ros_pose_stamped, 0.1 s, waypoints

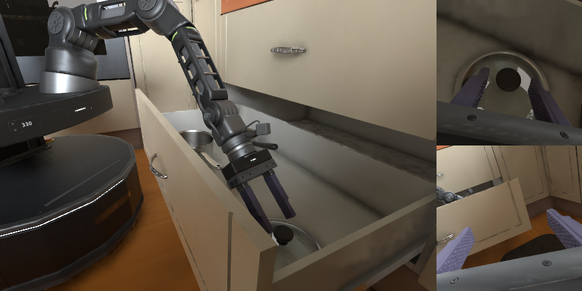R 314 -440 241, 85 52 -7, 51 -86 -8, 110. L 742 -9 76, 61 -39 -69, -54 -84 0, 61. Camera 749 -384 400, -31 86 -40, 94 34 -1
right_pose: {position: {x: 0.3138, y: -0.4402, z: 0.2411}, orientation: {x: -0.712, y: -0.168, z: -0.648, w: 0.210}}
right_gripper: {position: 0.1100}
left_pose: {position: {x: 0.7424, y: -0.0090, z: 0.0764}, orientation: {x: 0.882, y: -0.256, z: 0.379, w: 0.111}}
left_gripper: {position: 0.0606}

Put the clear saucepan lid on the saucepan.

right_pose: {position: {x: 0.3132, y: -0.4398, z: 0.2422}, orientation: {x: -0.712, y: -0.168, z: -0.649, w: 0.210}}
left_pose: {position: {x: 0.7566, y: -0.0175, z: 0.0565}, orientation: {x: 0.882, y: -0.251, z: 0.383, w: 0.109}}
